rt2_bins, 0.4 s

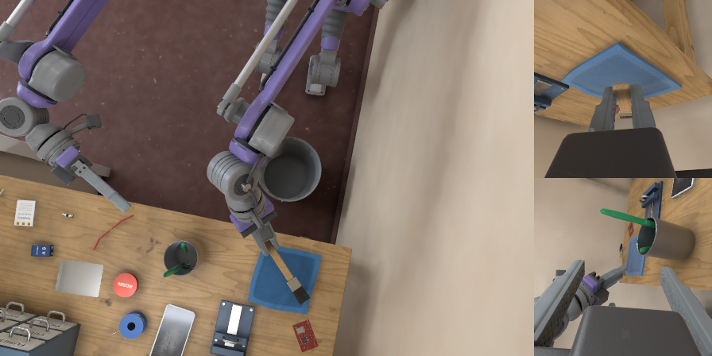R 692 -265 172, 51 82 -26, 3 -32 -95, 80. L 720 29 63, 50 38 -77, -71 69 -12, 15. Camera 659 15 932, -10 -3 -99, -20 98 -1

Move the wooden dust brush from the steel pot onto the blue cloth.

0 128 128 128 128 128 128 1 142 133 104 153 135 110 255
